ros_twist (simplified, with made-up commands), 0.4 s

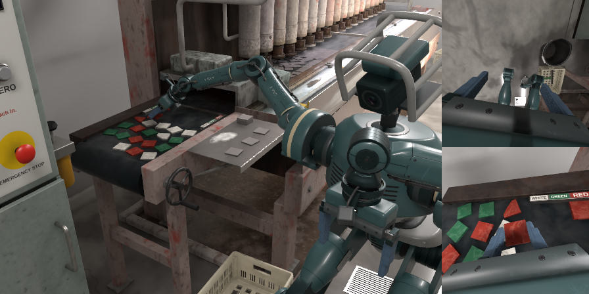R 118 -908 840, 31 -67 -67, -91 -42 0, 47. L 395 132 930, 0 0 -100, 0 -100 0, 110. Base. Camera 955 395 1433, -61 -66 -44, -73 68 -2

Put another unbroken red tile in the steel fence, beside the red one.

right_twist: {linear: {x: -0.213, y: -0.039, z: -0.002}, angular: {x: 0.01, y: 0.01, z: -0.22}}
right_gripper: {position: 0.042}
left_twist: {linear: {x: 0.000, y: 0.000, z: 0.000}, angular: {x: 0.00, y: 0.00, z: 0.00}}
left_gripper: {position: 0.110}
cmd_vel: {linear: {x: 0.000, y: 0.000}, angular: {z: 0.000}}
